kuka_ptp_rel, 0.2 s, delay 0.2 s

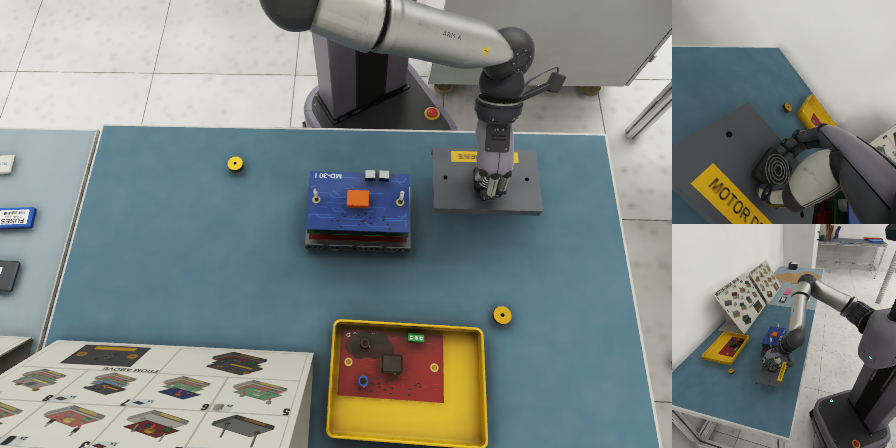R joints 122 38 53 115 -111 -75 110, 506 -117 75, 0 0 -100, 85 -52 0, 37, tips 12 14 105, 20 63 105, 5 63 105, -8 35 48. Torso joints 621. Base. Camera 711 -471 775, -34 13 -93, 47 88 -5

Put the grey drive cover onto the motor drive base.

PTP_REL {A1 4.71, A2 6.34, A3 -0.02, A4 1.55, A5 1.89, A6 -1.98, A7 -6.27}
GRIP(21.7)
